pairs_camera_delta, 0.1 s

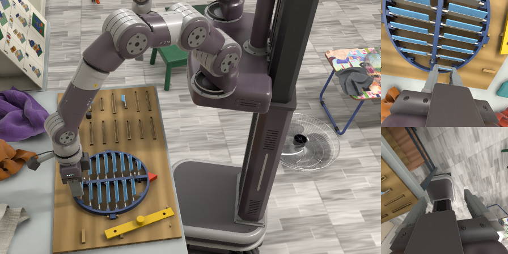R -171 -278 1649, -5 70 71, 12 -70 70, 94. L -304 159 1255, 0 70 72, 18 71 -68, 30. Base. Camera 1072, 5 -70 -71

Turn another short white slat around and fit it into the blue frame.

R: position x=+0 y=+0 z=+0 | L: position x=+0 y=+2 z=+4 grip=-8 | base forward=+0 left=+0 turn_left=+0.0
